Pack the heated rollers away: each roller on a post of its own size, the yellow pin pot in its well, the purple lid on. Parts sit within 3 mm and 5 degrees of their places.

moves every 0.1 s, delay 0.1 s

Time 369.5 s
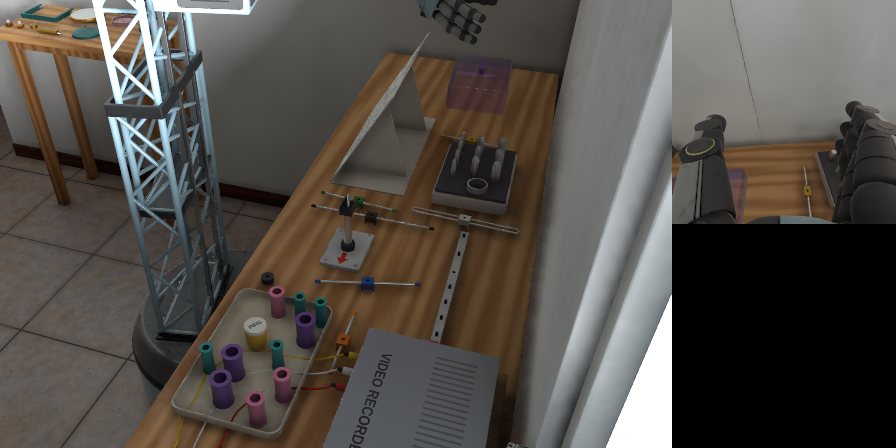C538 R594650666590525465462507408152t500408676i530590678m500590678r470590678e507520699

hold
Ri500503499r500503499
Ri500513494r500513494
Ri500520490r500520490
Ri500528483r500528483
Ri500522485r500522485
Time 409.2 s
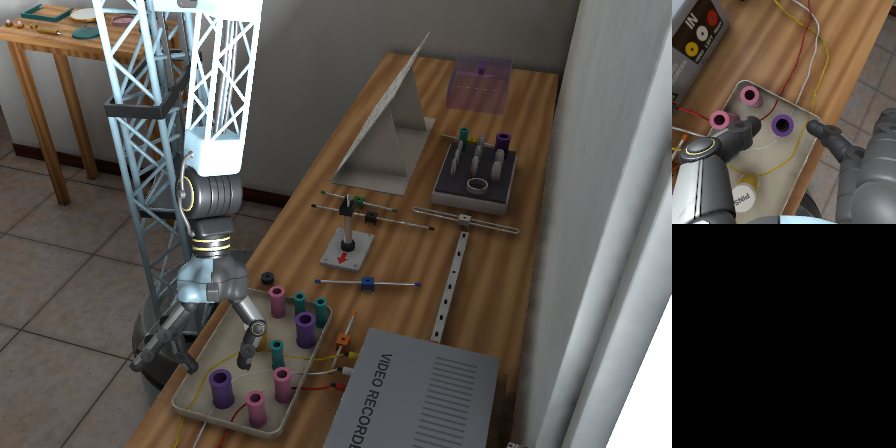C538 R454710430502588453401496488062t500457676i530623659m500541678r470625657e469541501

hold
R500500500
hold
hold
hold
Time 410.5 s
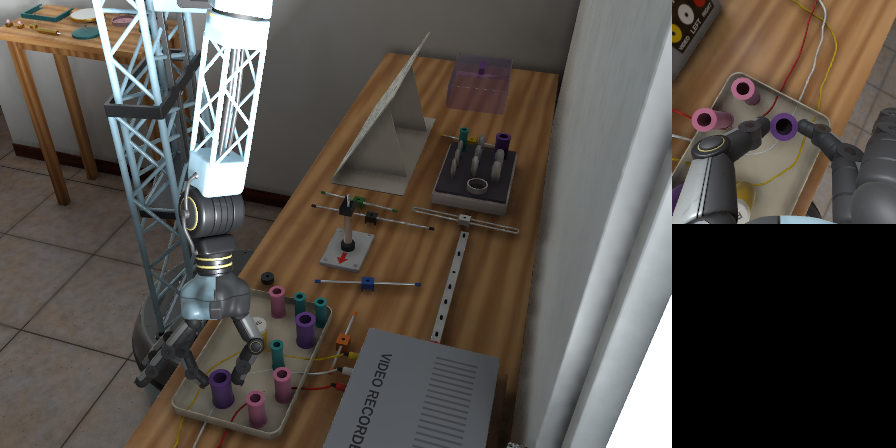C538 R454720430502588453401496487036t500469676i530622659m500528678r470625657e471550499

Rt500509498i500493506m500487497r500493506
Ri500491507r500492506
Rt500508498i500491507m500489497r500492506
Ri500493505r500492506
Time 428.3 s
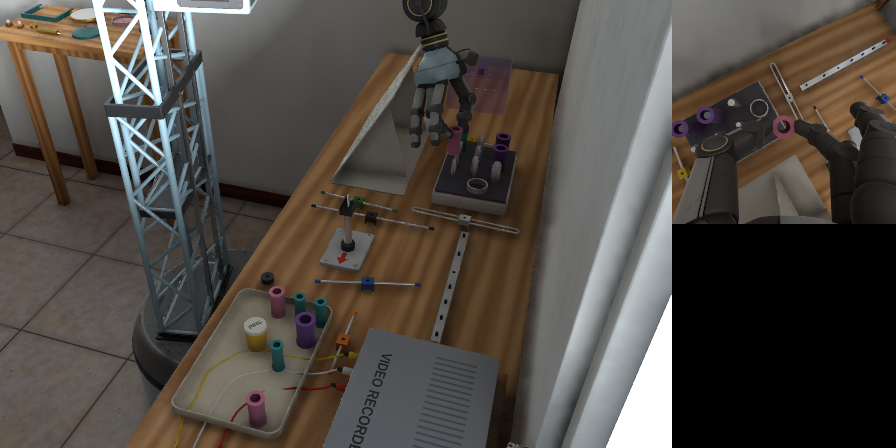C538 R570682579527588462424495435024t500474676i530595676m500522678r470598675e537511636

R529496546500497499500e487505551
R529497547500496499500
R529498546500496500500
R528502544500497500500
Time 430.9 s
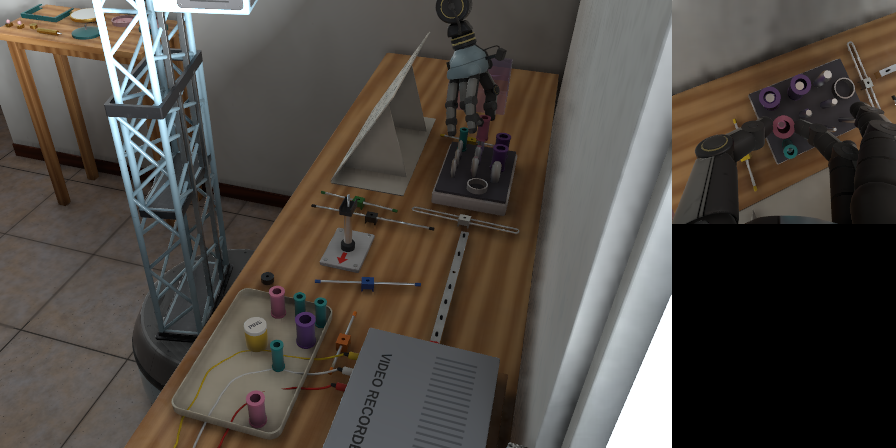C538 R594699619531588465431496428024t500474676i530595676m500522678r470597675e532535678

R500521500
R500518500
R499512500
R500507500
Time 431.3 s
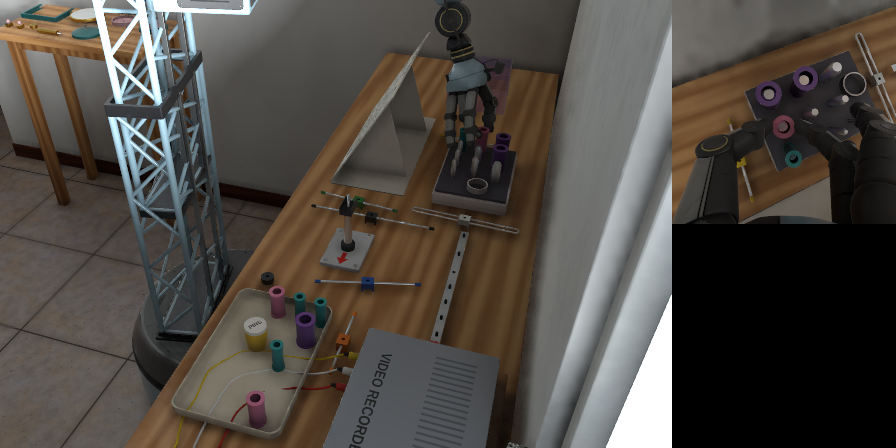C538 R594708619531588465431495428024t500474676i530595676m500522678r470597675e535542678

hold
hold
hold
hold
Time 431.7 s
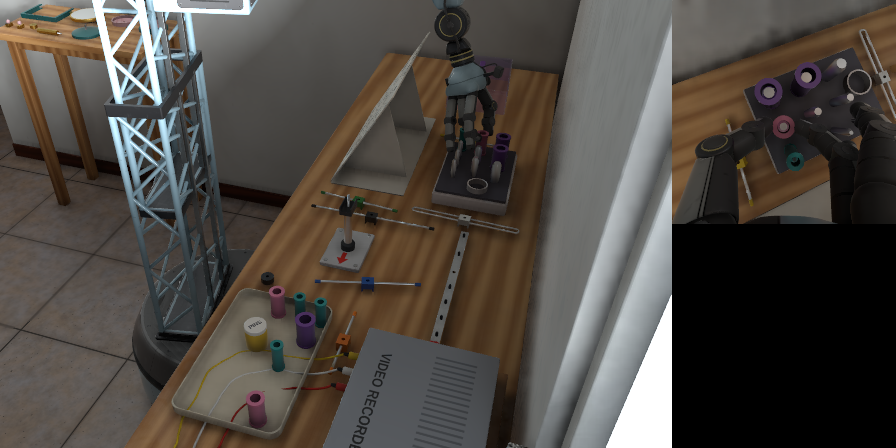C538 R594709619531588465431496428024t500474676i530595676m500522678r470597675e536544677

hold
Rt500504499m500495499r500499500
R500498500t500501500m500499500r500501500
R500494500t500499500m500501500r500501500
R499490500t500499500
R499485499t500499500m500500499r500499500
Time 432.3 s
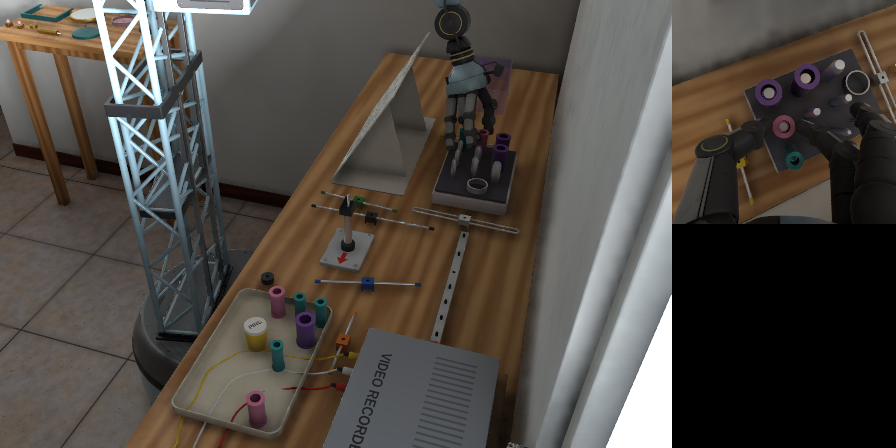C538 R594708619531588465431496428027t500473676i530595676m500524678r470598675e536543677

R499479497t500498500m500501500
R494473490500501500500t500495500i500502499m500505500r500501499
R488470481500502500500t500491500i500515492m500509500r500514492
R481472469500502500500t500489500i500517491m500512500r500517490
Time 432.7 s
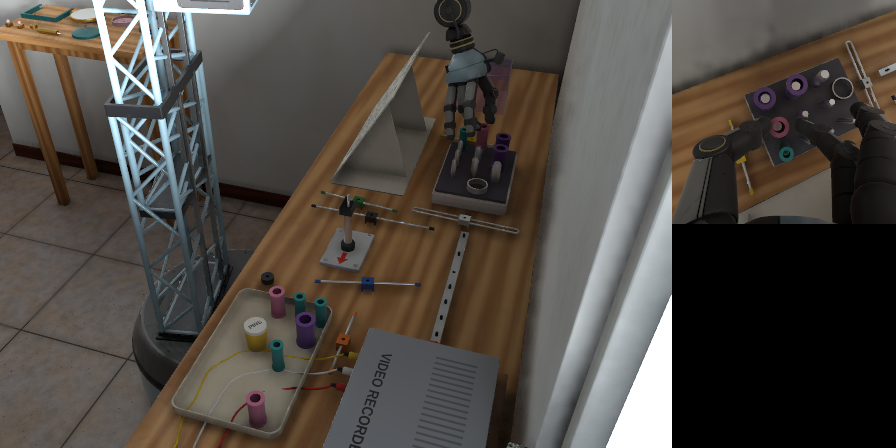C538 R592698616531588465430496428033t500470676i530596676m500526678r470598675e534534676

R476478460500502501500t500491500i500516490m500510500r500516490e505469463
R473485455500503501500i500515489r500514490e508475456
R471491454i500513490r500511491e510480451
R471495453501503500500i500509494e511485449
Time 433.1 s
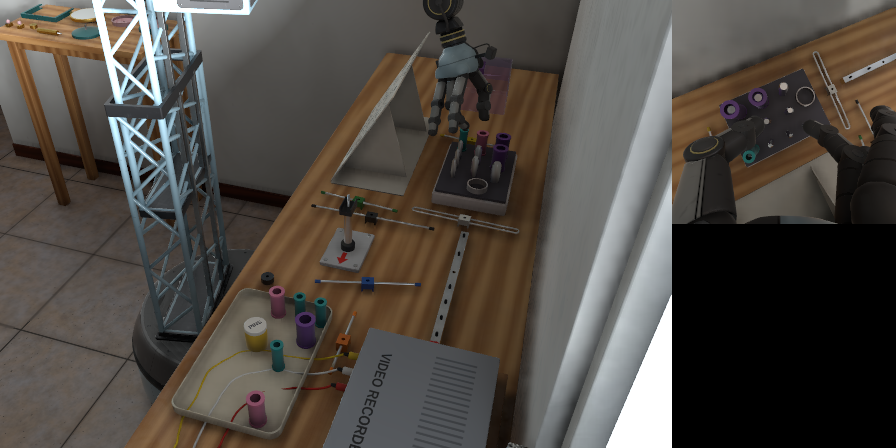C538 R582689599530588463428496431053t500461676i530617663m500537678r470619662e535521661

R471498453501503500500i500505496r500503497e511489448
R471500452500503501500i500502498r500505496
R470500453500503501500
R471499453500503500500r500504496
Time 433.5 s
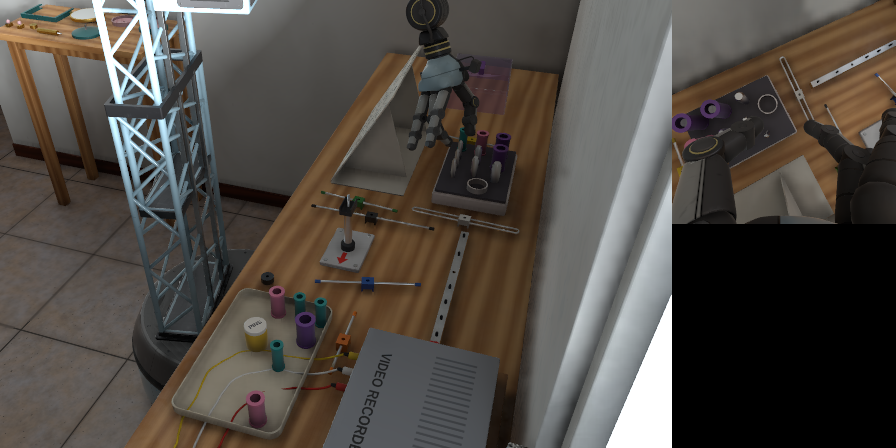C538 R570689579528589463425496434055t500460676i530624658m500538678r470623659e540516639

R470500453501503500500r500501499
R469500453501503500500e500498447
R469500454500503500500e498499450
R468500455500503501500e496499450
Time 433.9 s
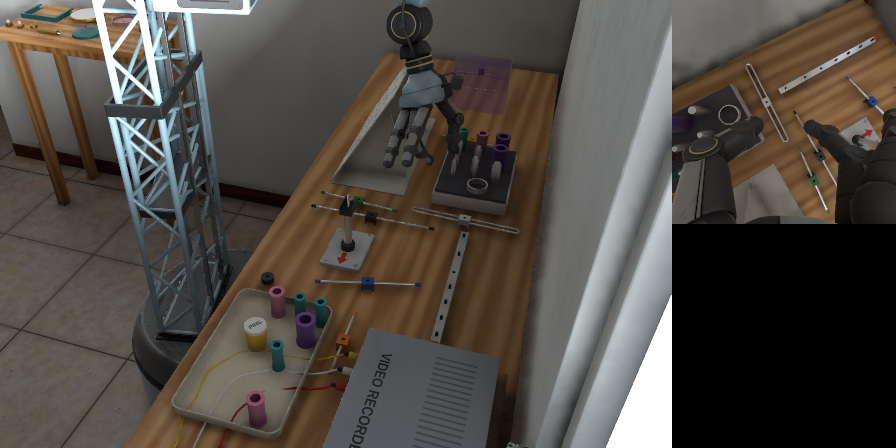C538 R557689559527589462423496437055t500460676i530624657m500538678r470625657e541514615

R468500455500503501500e494499449
R466500455501503500500e491500450
R465500456501503500500e489500451
R464500458500503500500e487500451
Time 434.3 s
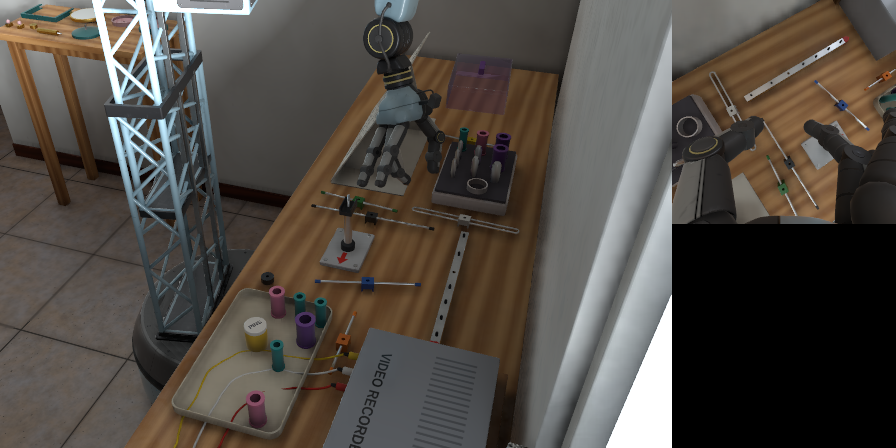C538 R543689539524589462420496440055t500460676i530624657m500538678r470625657e539514593

R463499459500503500500e485500452
R462500460500503500500e483501454
R461500461500503501500
R459500463500503501500
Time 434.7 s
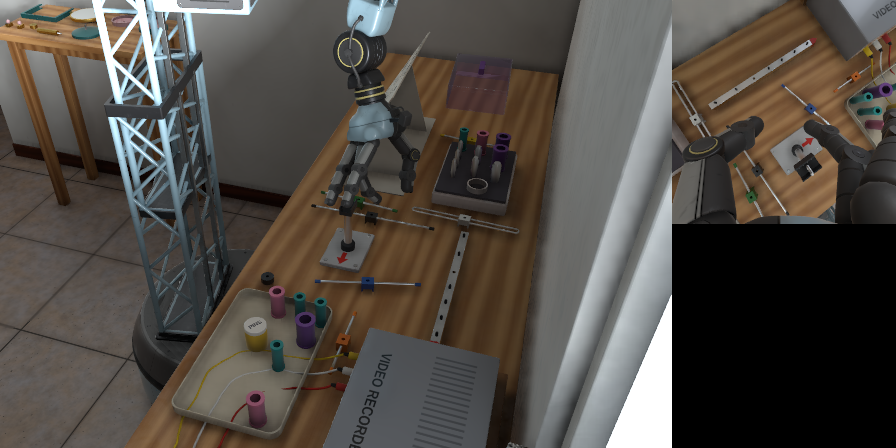C538 R527689522523589461418496443055t500460676i530624657m500538678r470625657e533514573

R458499464500503500500
R456500466500503500500e475502458
R455500468500503500500e475502461
R454501470501503500500e473503462
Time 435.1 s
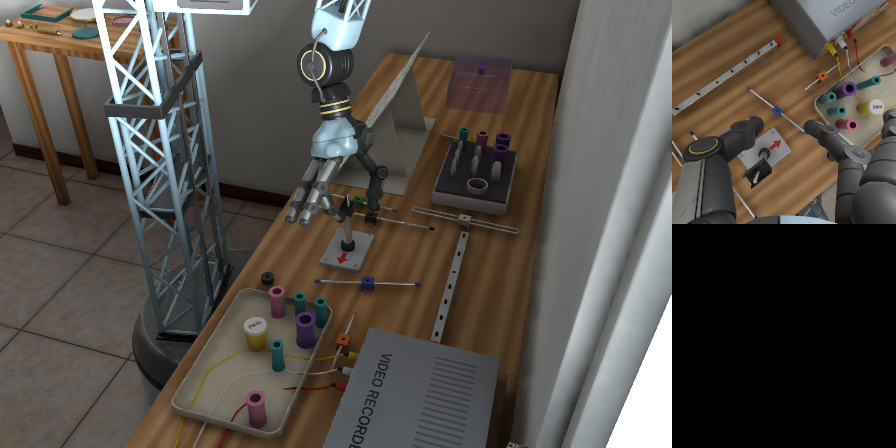C538 R509689506521589460415496447055t500460676i530624657m500538678r470625657e523515554

R454503470501503500500e471505462
R454507470500502501500
R455510471500502501500
R459517474500502500500
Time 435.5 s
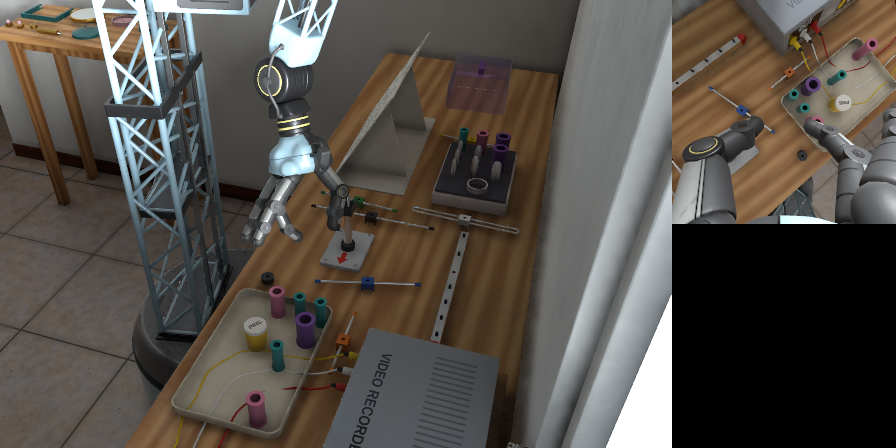C538 R490691493519590460413496450055t500460676i530624657m500538678r470625657e511518537

R463523477500502500500
R472527482500502500500e489531474
R482528489500502500500
R490526494
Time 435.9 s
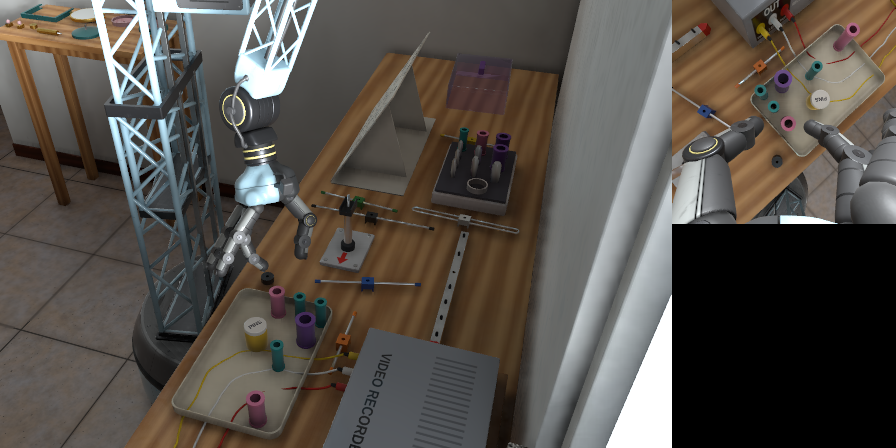C538 R476701484518590460412496452055t500460676i530624657m500538678r470625657e501528522

R494522497
R497516499
R500510500
R501504500500501500500
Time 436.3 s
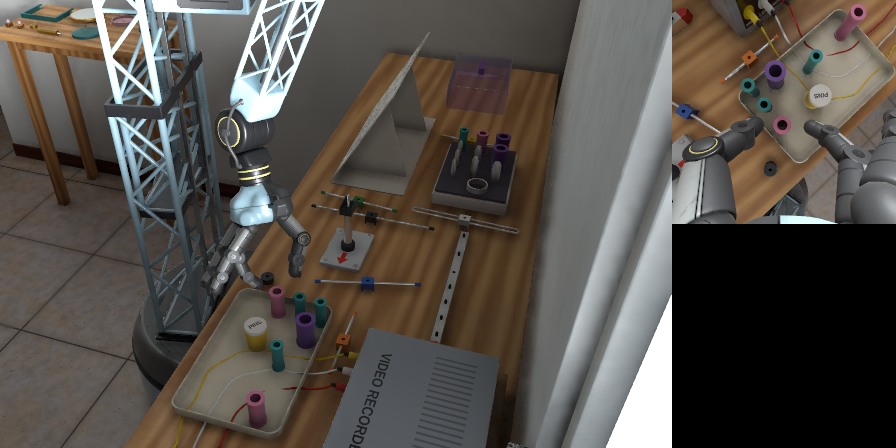C538 R473710482518590460412496453055t500460676i530624657m500538678r470625657e501538518

hold
hold
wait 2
R499506501t500504500m500497500
R499513501t500507500m500493500
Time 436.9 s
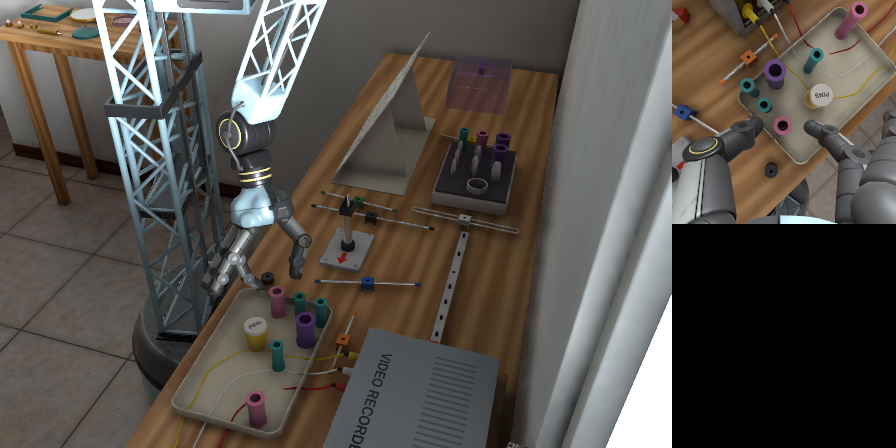C538 R474710482517590460411496454055t500460676i530624657m500538678r470625657e501539517

R499518501t500511500m500490500e507521498
R500518500t500512500m500489500e508522499
R500515501t500512500m500489500e504517498
R500509500t500502500m500498500e501510498
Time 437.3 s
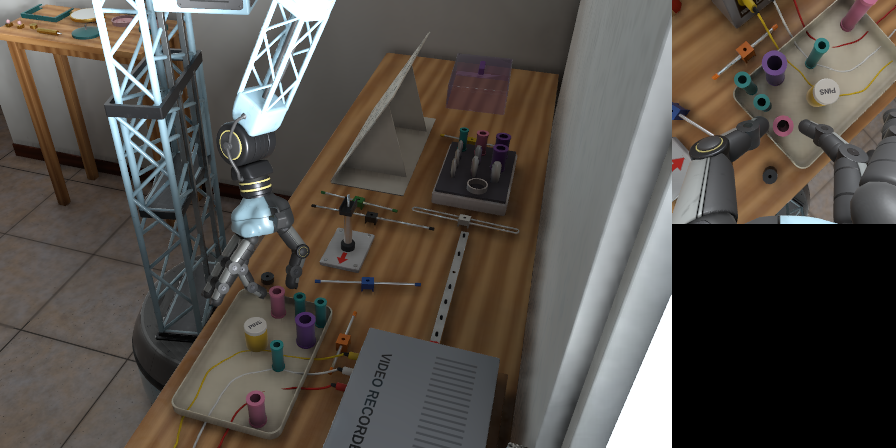C538 R473717483517590460411496454036t500469676i530624657m500529678r470625657e503547516

R499504500t500505498i500497503m500494498r500497502e500506499
R500501500t500507498i500494505m500490497r500493506e502502501
Rt500508497i500493506m500488496r500493506e500500500
Rt500507498i500492506r500492506
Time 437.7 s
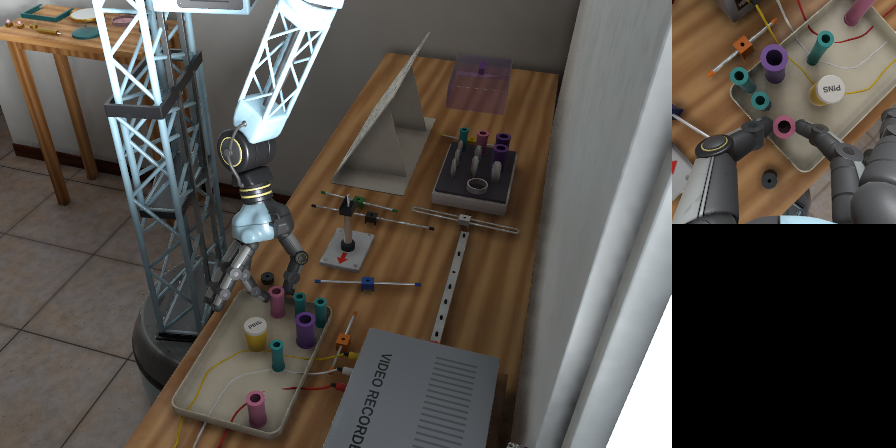C538 R473720483517590460411496454026t500475675i530622659m500523677r470622659e503549516

Rt500507498i500492506r500492506
Ri500492506r500492506
Ri500492505r500492505
R500496500i500492505r500492505
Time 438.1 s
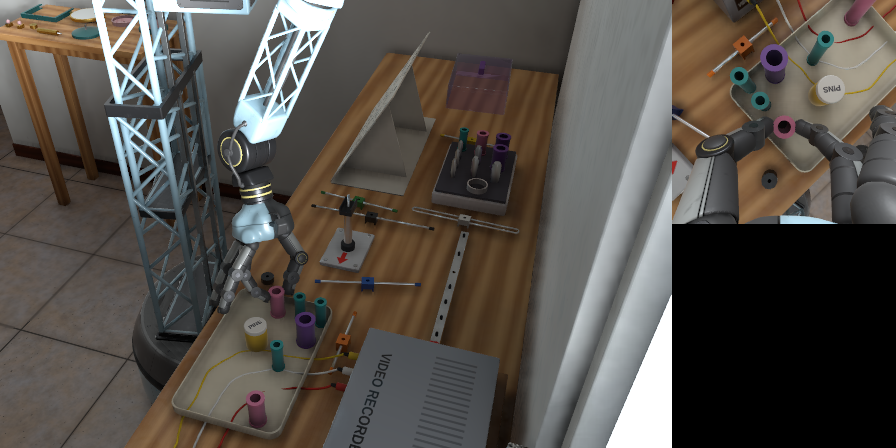C538 R473720483517590460411496454025t500475675i530613666m500523677r470612667e503549516

R500491500i500492505r500492505
R500484500i500492505r500492505
R500477501i500492504
R503470502500498500500
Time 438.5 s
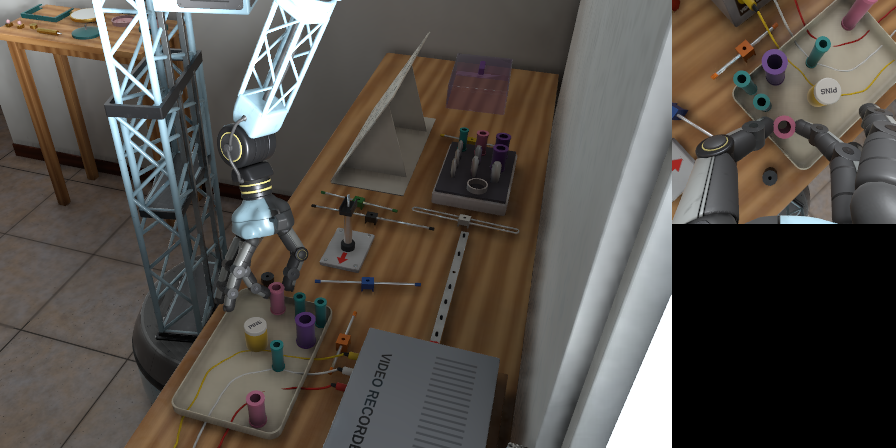C538 R473716483517590460411496454025t500475675i530603672m500523677r470603673e502545516

R509468505500496500500i500495502r500499500
R521471511500494500500e510469520
R533475517500492500500i500497501r500499500
R543482522500491500500r500497501
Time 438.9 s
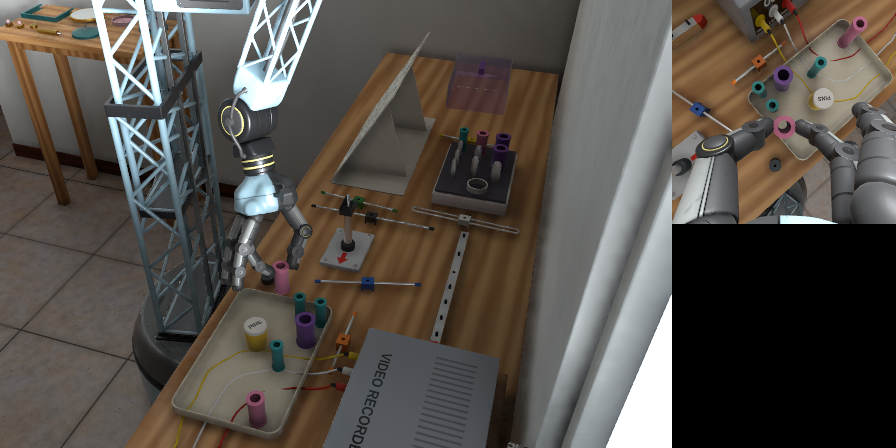C538 R478703485519590460414496449024t500475675i530596675m500523677r470599675e503532522

R546487524500490500500
R547491525500489500500r500497501e525488530
R548493525500488500500e525491530
R547494527500488500500e523492529
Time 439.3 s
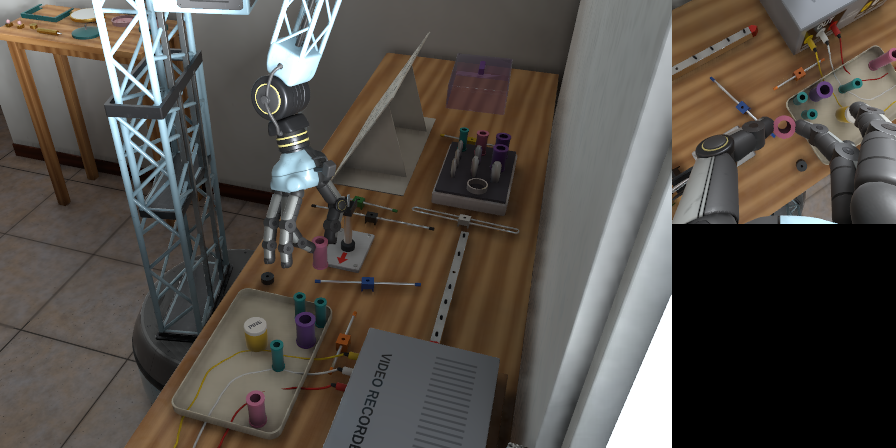C538 R497697495525590463422496437024t500475675i530594676m500523677r470596676e512524534

R546494529500487500500e520491529
R544494532500487500500e518492529
R542495535500487500500e517492529
R540494536500487500500e516492529
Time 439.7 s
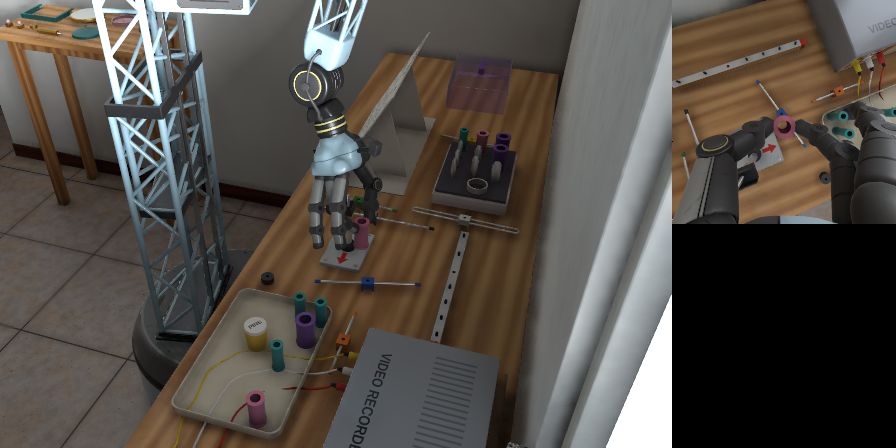C538 R517694508531590469436495424024t500475675i530594676m500523677r470595676e522521547

R539494537501486499500e515492530
R538494539501486499500e513492529
R536494540500486500500
R535493541500486500500
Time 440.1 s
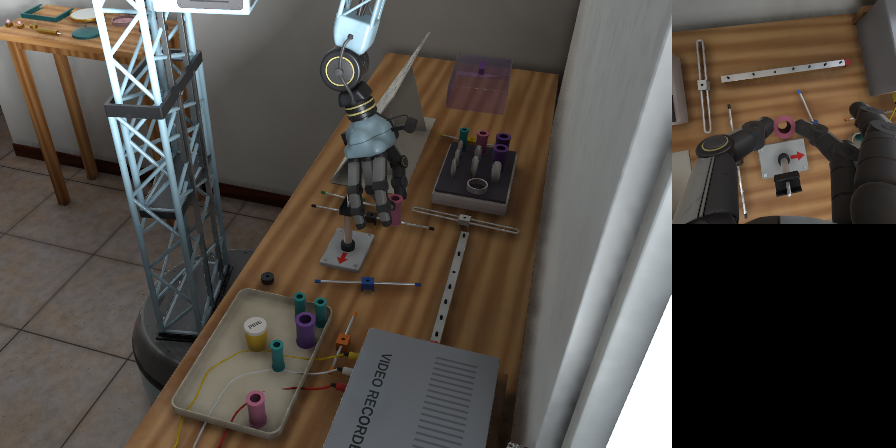C538 R533692525537590476452496412024t500475675i530594676m500523677r470595676e528517561

R534494542500486500500
R533495543500486500500e509493530
R533494543501487499500e508493530
R532493544501487499500
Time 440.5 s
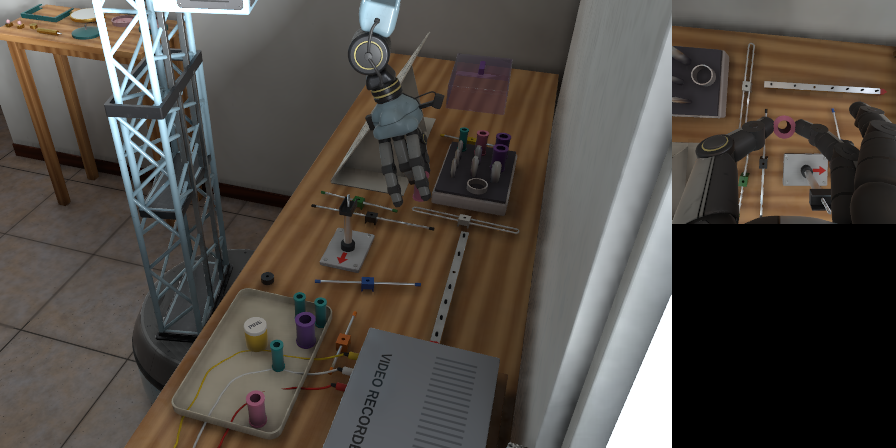C538 R548689543541590483472495404024t500475675i530594676m500523677r470595676e533514574

R531494544500486500500
R530495544500487500500
R531494544500487500500e503493528
R531494545501487500500e503493528
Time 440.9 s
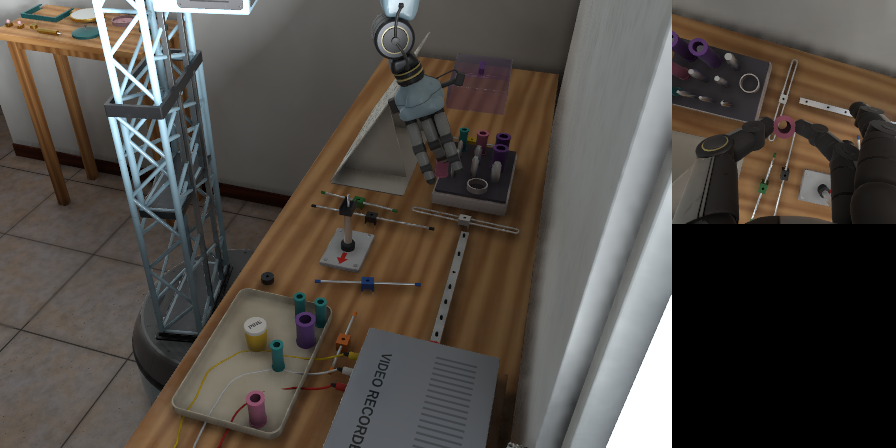C538 R562687562543590492491496401024t500475675i530594676m500523677r470595676e535510586

R530494545501488500500e502493525
R530494545500489500500e501494523
R530495545500488500500e501496522
R529498543500489500500e503500520
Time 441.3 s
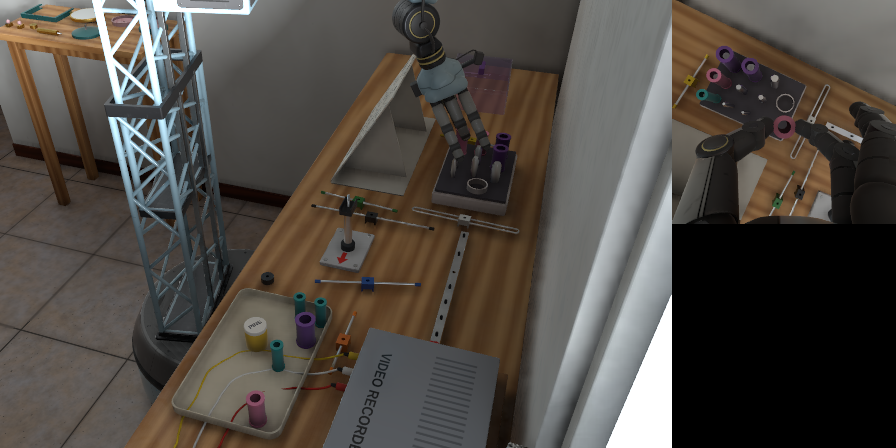C538 R575684582544590500509496400024t500475675i530594676m500523677r470595676e536508598

R528502541500491500500e504503518
R524507534501492499500e507509515
R519512527501493499500e509513512
R512516518500495500500e510515508
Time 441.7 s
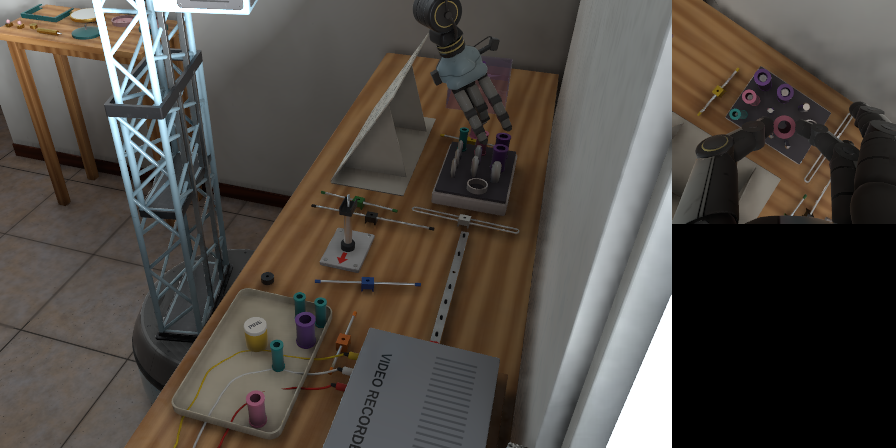C538 R586685600544590507523496403024t500475675i530594676m500523677r470595676e538509607

R507518509500497500500
R501515503
R500510500
hold
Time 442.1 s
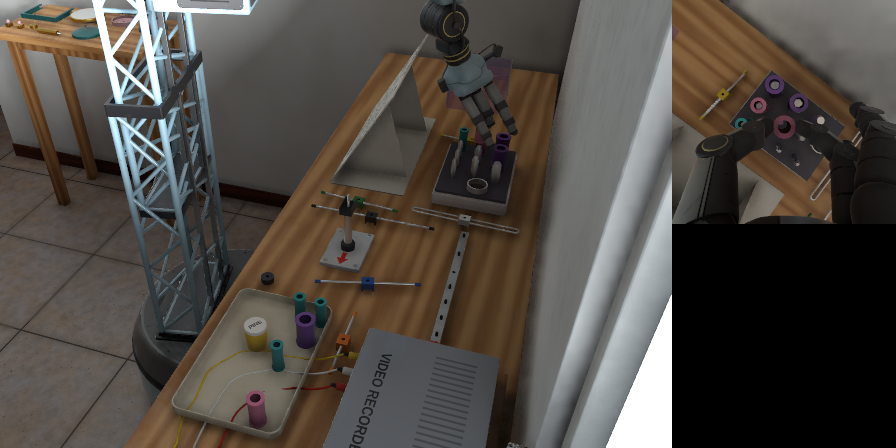C538 R590692605543590509528496404024t500475675i530594676m500523677r470595676e542516609

hold
hold
hold
R500500500
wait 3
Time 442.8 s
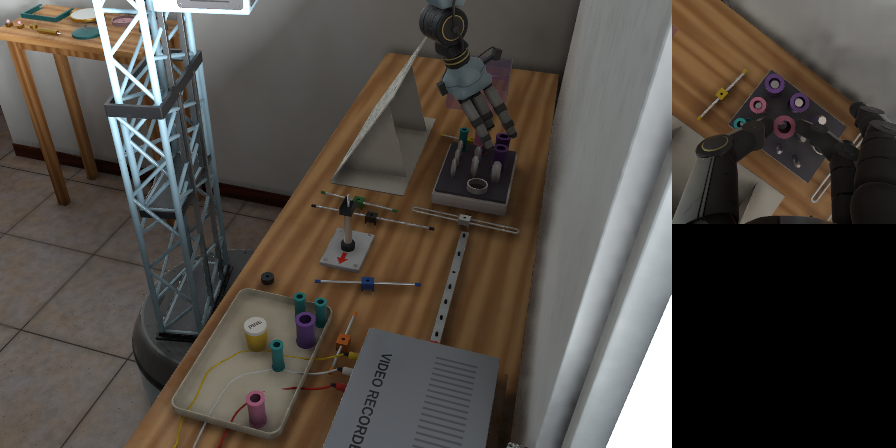C538 R590693605543590509528496404024t500475675i530594676m500523677r470595676e543517609

R501503501
R502506503
R501507502
R500508501
R500510500
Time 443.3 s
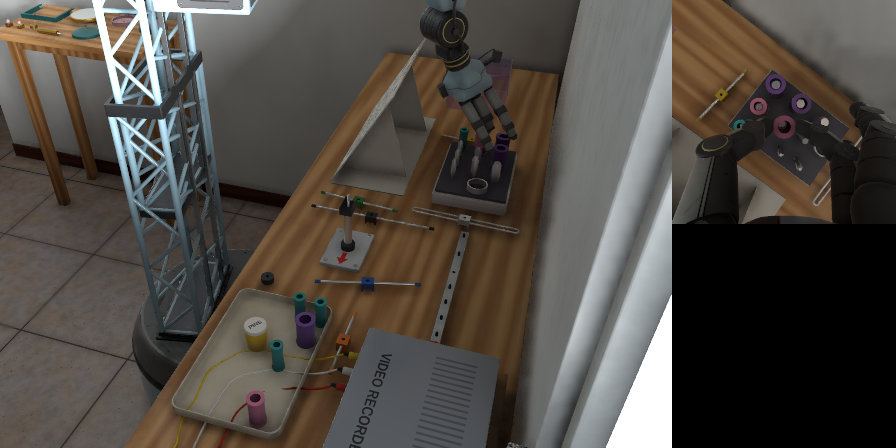C538 R590695606543590509528496404024t500475675i530594676m500523677r470595676e543519609

R500513500
R500517500
R499521500
R500520499e509520507
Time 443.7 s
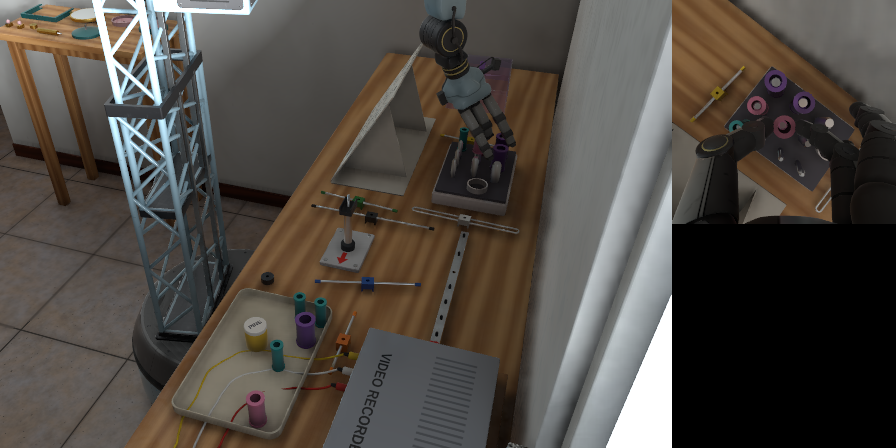C538 R590701606543590509528496404024t500475675i530594676m500523677r470595676e546524610

R500517499e507517507
R500512500e505512503
R499507500e503507501
R500502500e501503501
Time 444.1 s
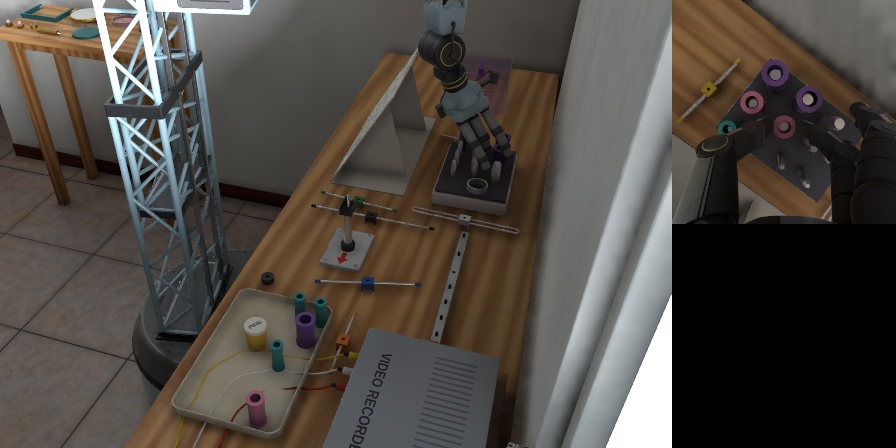C538 R590709605543590509528496404024t500475675i530594676m500523677r470595676e549532611

Re500501501
hold
hold
hold
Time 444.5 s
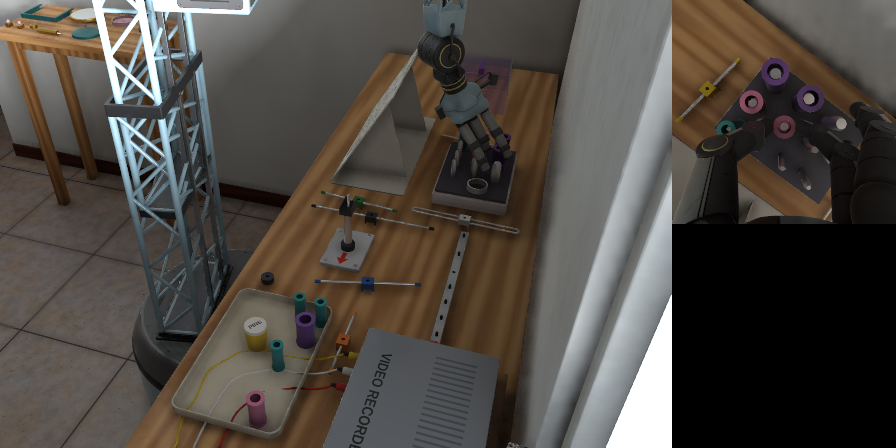C538 R590709605543590509528496404024t500475675i530594676m500523677r470595676e549532612

Rt500503499m500494498
R500499500t500499500m500499500
R500496500m500501500
R500494500
R500490500t500499500m500501500
R499487499500501500500t500498500i500502499m500501500r500502499
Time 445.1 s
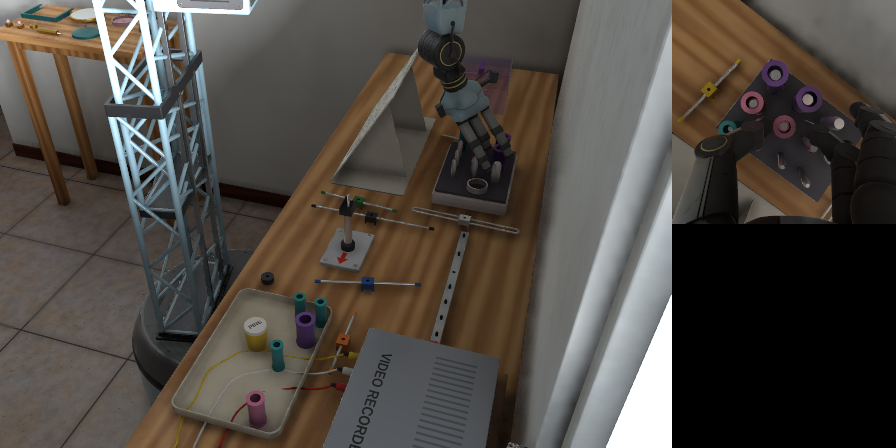C538 R590707606543590509528496404028t500474676i530594676m500525678r470595676e549531611

R495482493500503500500t500494500i500504498m500505500r500504498
R489479485500505500500t500491500i500517491m500509500r500515492
R482480473500507501500t500491500i500520489r500520488
R475486464500509501500t500494500i500516490r500519488
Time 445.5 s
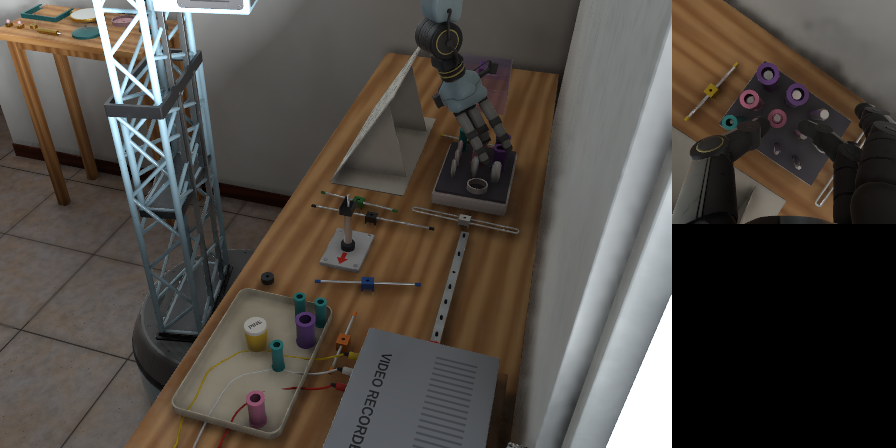C538 R587700601544590507523496403040t500468676i530604671m500531678r470604672e546524610

R470493458500510501500i500514490r500515489e494492480
R469497456500511500500i500511492r500510492e496497478
R469499456500512500500r500506495e496500474
R469501455500513501500i500504497e496501474
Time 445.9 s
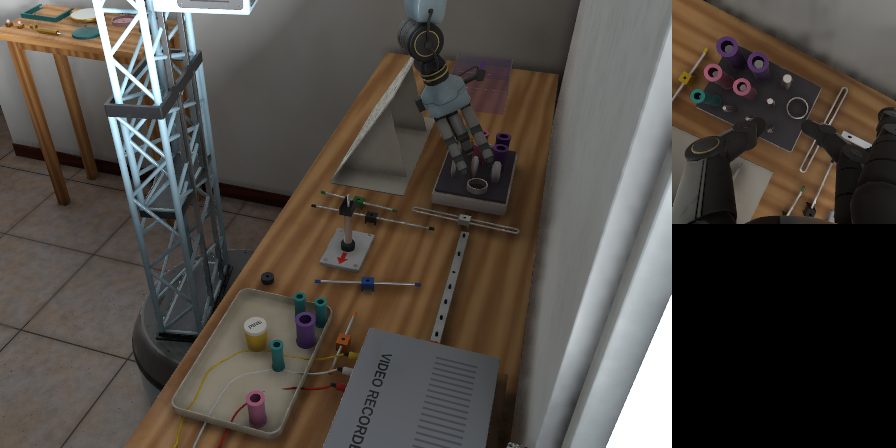C538 R575696583544590500507496400047t500463676i530623659m500534678r470622659e543519601

R468502454501514501500r500502499e496503473
R469502455500514500500
R468501455500514501500
R469501456500514501500
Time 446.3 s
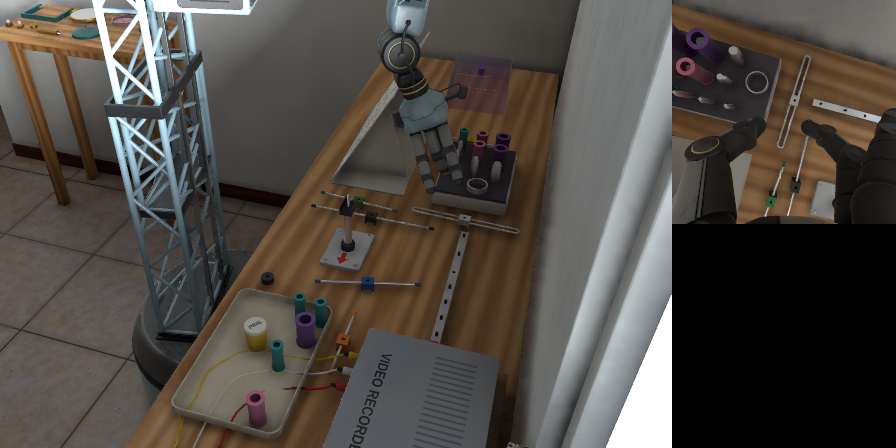C538 R561697563542590492487497401048t500463676i530624658m500534678r470625657e541520589

R468501456500514501500e492503471
R467502457500514501500e492504472
R467501457500515500500e490503470
R467501457500515500500e489503470
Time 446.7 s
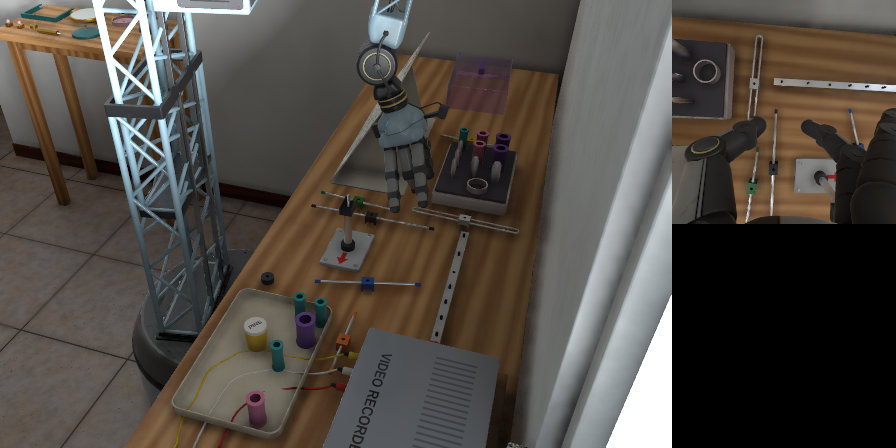C538 R548698544538591484467497406048t500463676i530624658m500534678r470625657e537521575

R466501457500514501500
R465501458500514501500
R464501459500515501500
R463502460500515501500e485503472
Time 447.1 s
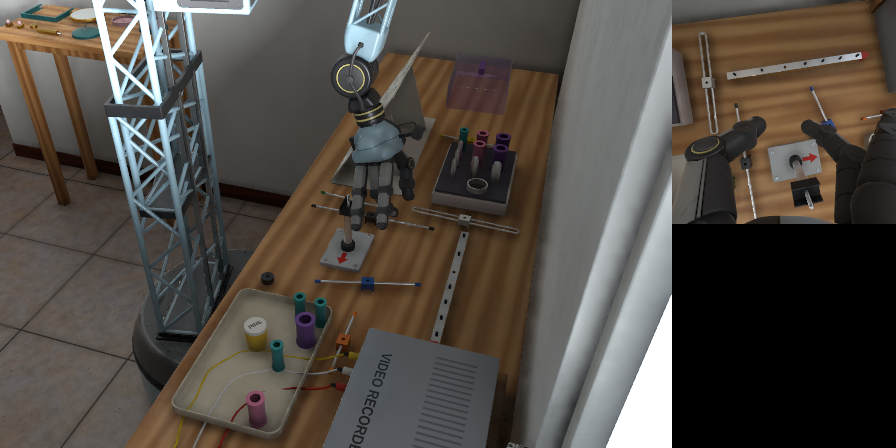C538 R533698525533591476447497415048t500463676i530624658m500534678r470625657e531522561

R463502461500514501500e484504473
R463501461500513501500e482503472
R461500461500513501500
R460501463500514501500
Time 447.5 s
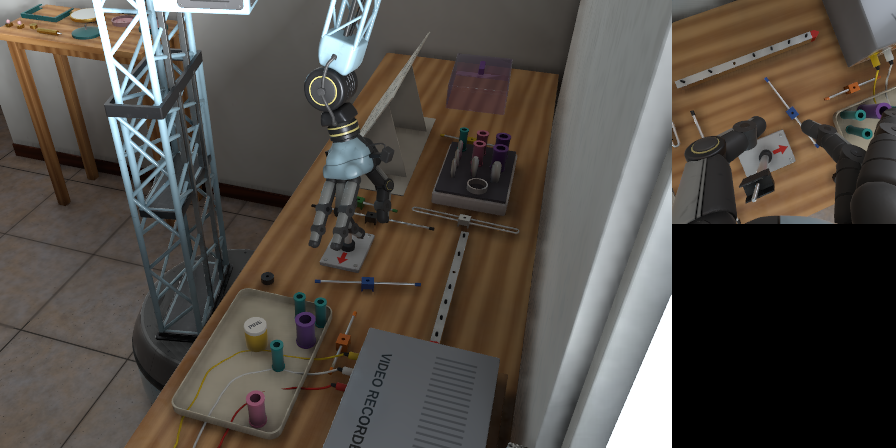C538 R517699508527592470431497428048t500463676i530624658m500534678r470625657e524523548

R459502464500513500500
R460502465499512500500
R460504466500511501500e479506476
R463506468500510501500e480508477
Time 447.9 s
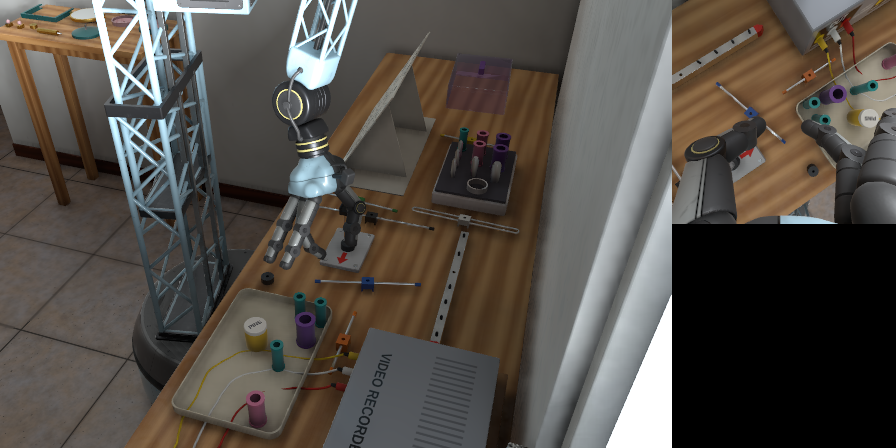C538 R500700492520592466418497442048t500463676i530624658m500534678r470625657e513524534

R469510472500509501500
R474513478500508501500
R482516485499505500500
R489516491499504500500
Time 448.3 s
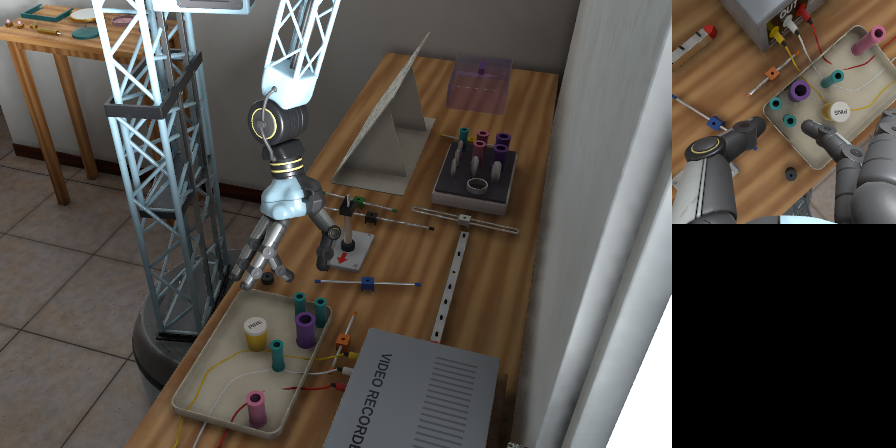C538 R487705481515592464412496453048t500463676i530624658m500534678r470625657e504529524

R494513495
R498509498
hold
R501501500
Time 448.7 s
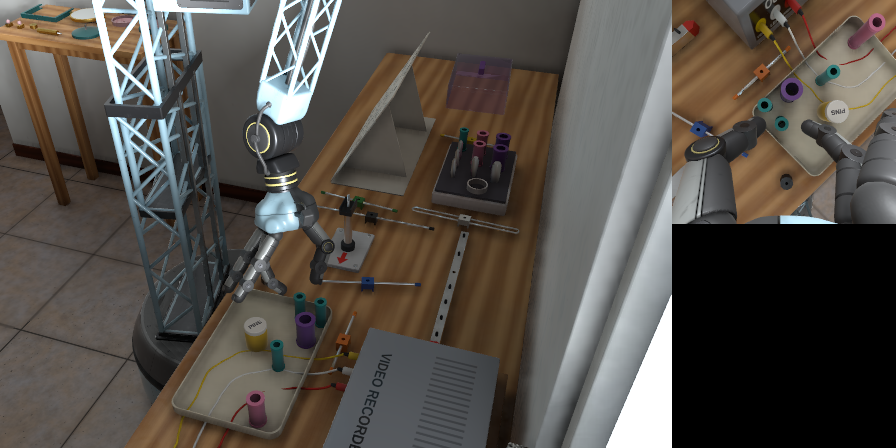C538 R484710479514592463411496456048t500463676i530624658m500534678r470625657e503535521

hold
hold
hold
R500506501t500503500m500497500
R500513502t500507500m500494500
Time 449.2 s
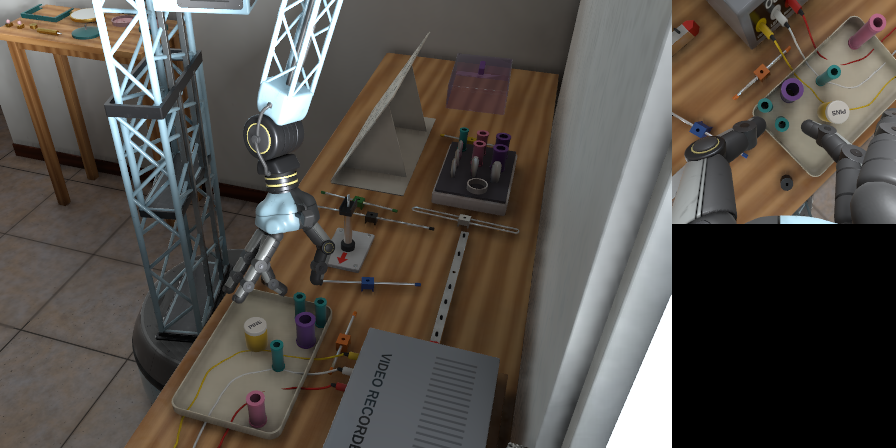C538 R485710479514592463411496456048t500463676i530624658m500534678r470625657e504535521

R500518501t500510500m500491500e507519498
R500518500t500511500m500489500e508519499
R500515501t500512500m500489500
R500509500t500505500m500497500
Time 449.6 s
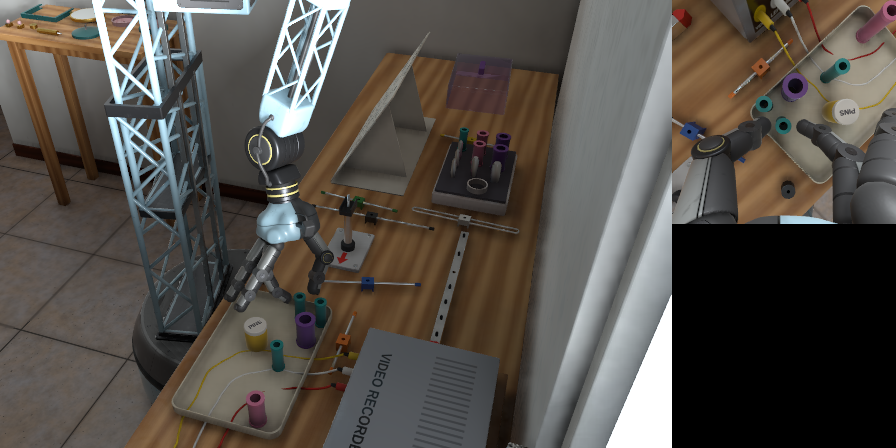C538 R485717479514592463411496455031t500472676i530624658m500526678r470625657e506543520

R500504500t500503499i500499500m500495499r500499501
Rt500505498i500496503m500491497r500495504
R500500501t500507497i500492506m500489496r500492507
Ri500493506r500493506
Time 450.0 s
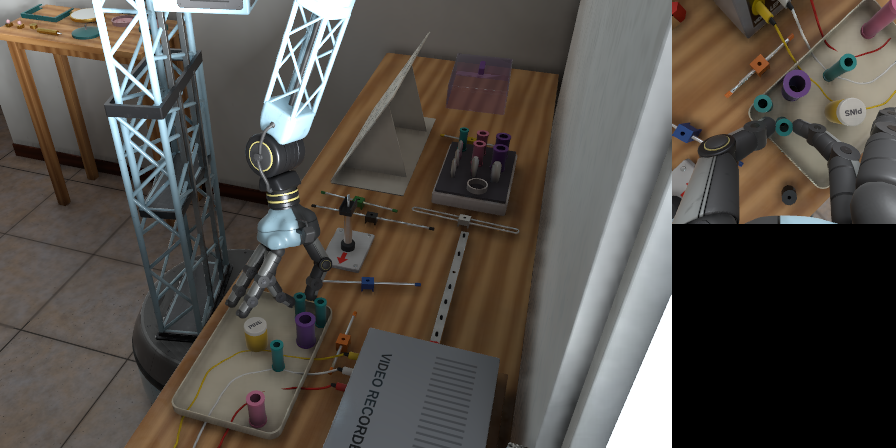C538 R485719479514592463411496456019t500478675i530620661m500520677r470623658e506545519

Rt500507498i500495504r500492506
Ri500497502r500492506
Rr500493505
R500496500i500498501m500490497r500492505
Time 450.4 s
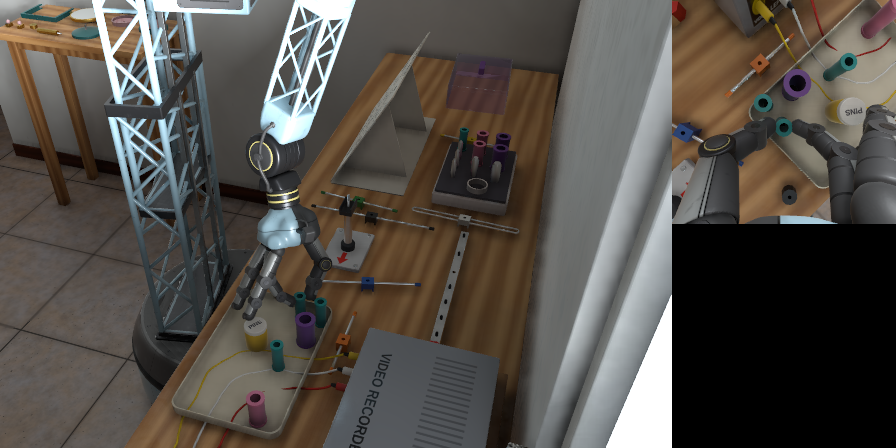C538 R485719479514592463411496456018t500478675i530611668m500519677r470613666e507545519

R500491500i500497502
R499483500i500496502r500495503
R500476501i500496502r500495503
R504471503500499500500
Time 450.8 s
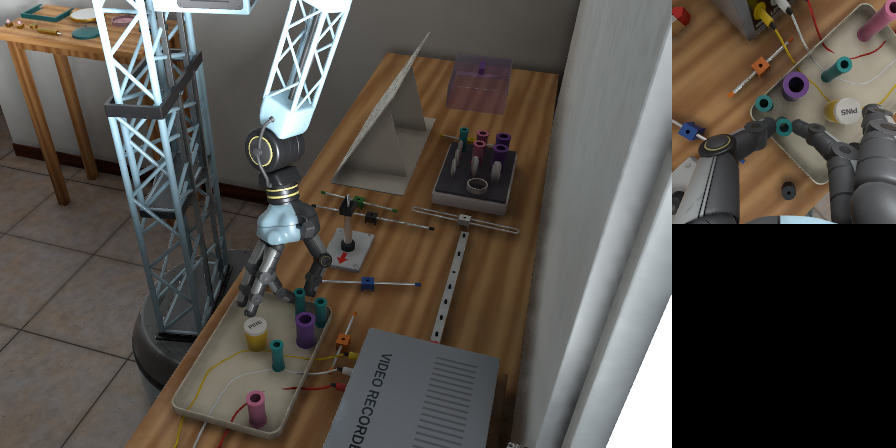C538 R485716479514592463411496456018t500479675i530607671m500519677r470605671e506541520

R509470509501496500500i500496502r500496502e499469513
R519474518500493500500i500495503e508474519
R529480527500491500500e517479525
R537487533500489500500i500496502r500498501
